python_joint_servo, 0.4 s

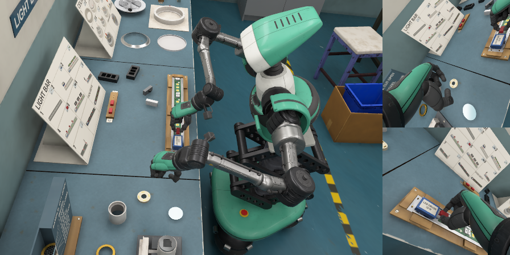R joints 130 1 -98 102 -110 87 -76, 474 140 832, 2 -1 -100, 100 -2 2, 2, tips 15 35 124, 16 59 126, 6 45 62, -10 42 56, -22 42 51. L joints 129 89 -87 95 109 -79 -27, 523 443 920, -1 0 -100, -83 56 1, 11, tips 17 -29 106, 18 -65 108, 7 -44 74, -10 -40 66, -21 -39 59. Torso joints 91. Base. Camera 569 1168 1852, -10 -71 -69, -99 2 12
right.servo_j([2.271, 0.017, -1.705, 1.789, -1.912, 1.527, -1.325])
right.gripper.move(0.002)
right.move_thumb(0.015, 0.035, 0.124)
right.move_index(0.016, 0.059, 0.126)
right.move_middle(0.006, 0.045, 0.062)
right.move_ring(-0.010, 0.042, 0.056)
right.move_little(-0.022, 0.042, 0.051)
left.servo_j([2.254, 1.560, -1.523, 1.649, 1.900, -1.374, -0.469])
left.gripper.move(0.011)
left.move_thumb(0.017, -0.029, 0.106)
left.move_index(0.018, -0.065, 0.108)
left.move_middle(0.007, -0.044, 0.074)
left.move_ring(-0.010, -0.040, 0.066)
left.move_little(-0.021, -0.039, 0.059)
torso.move(0.091)
base.move(0.000, 0.000, 0.000)

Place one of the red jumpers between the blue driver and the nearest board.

right.servo_j([2.259, 0.010, -1.724, 1.795, -1.932, 1.517, -1.306])
right.gripper.move(0.000)
right.move_thumb(0.016, 0.049, 0.119)
right.move_index(0.018, 0.044, 0.120)
right.move_ring(-0.011, 0.042, 0.056)
left.gripper.move(0.010)
left.move_index(0.017, -0.065, 0.107)
left.move_little(-0.021, -0.039, 0.060)
